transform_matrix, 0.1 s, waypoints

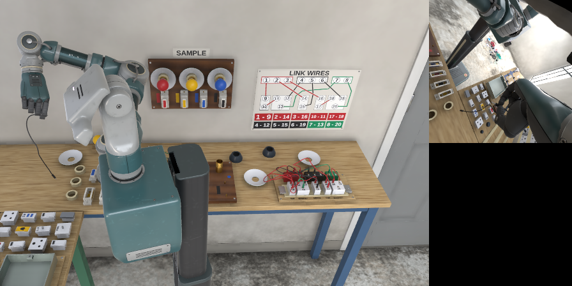R 284 -445 1216, 26 5 -96, -23 97 -1, 0, tips 17 39 106, 19 53 109, 7 46 62, -10 43 56, -22 42 51. Base. Camera 60 649 1916, -25 -74 -63, -96 29 3
matrix: -0.937 -0.233 0.262 0.284 -0.227 0.973 0.051 -0.445 -0.267 -0.012 -0.964 1.216; gripper: 0.000; thumb: 0.017 0.039 0.106; index: 0.019 0.053 0.109; middle: 0.007 0.046 0.062; ring: -0.010 0.043 0.056; little: -0.022 0.042 0.051
base: 0.000 0.000 0.000

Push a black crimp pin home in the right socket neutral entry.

matrix: -0.937 -0.232 0.261 0.284 -0.226 0.973 0.053 -0.445 -0.266 -0.010 -0.964 1.215; thumb: 0.019 0.053 0.098; index: 0.022 0.039 0.100; middle: 0.007 0.046 0.063; ring: -0.010 0.044 0.055; little: -0.022 0.042 0.050
